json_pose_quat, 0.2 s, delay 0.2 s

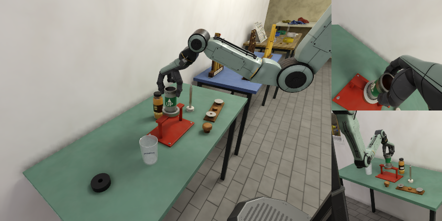R 624 228 1039, 0 -1 -100, 99 15 0, 59, tips 19 17 148, 31 95 150, 8 95 150, -13 49 79. Camera 94 780 1401, 61 -60 -52, -71 -70 -3
{"arm": {"position": [0.624, 0.228, 1.039], "rotation": [0.001, 0.651, 0.759, -0.003], "gripper": 0.059, "thumb": [0.019, 0.017, 0.148], "index": [0.031, 0.095, 0.150], "middle": [0.008, 0.095, 0.150], "ring": [-0.013, 0.049, 0.079]}}

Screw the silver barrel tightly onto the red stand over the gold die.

{"arm": {"position": [0.624, 0.229, 1.039], "rotation": [-0.002, 0.424, 0.906, 0.000], "thumb": [0.020, 0.017, 0.148]}}
